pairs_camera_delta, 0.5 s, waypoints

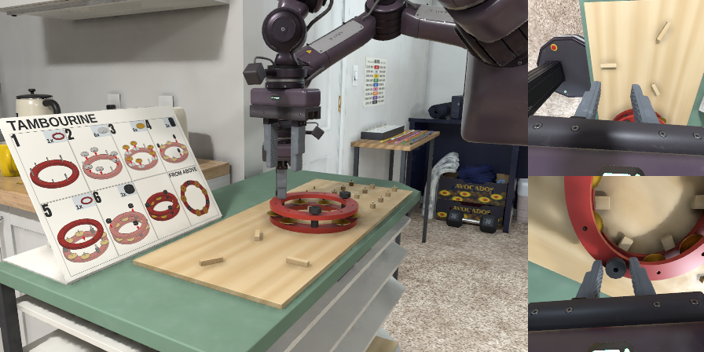R 41 38 1082, 0 98 22, 5 22 -97, 35. L 34 -24 747, 0 98 22, -78 -14 61, 40. Base. Camera 334, 0 -98 -22

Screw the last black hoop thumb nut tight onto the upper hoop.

R: position x=+0 y=+0 z=+1 rotation rx=-0.3 ry=-61.8 rz=-13.8 | L: position x=+0 y=+0 z=+0 rotation rx=-0.1 ry=+0.0 rz=+0.0 | base forward=+0 left=+0 turn_left=+0.0
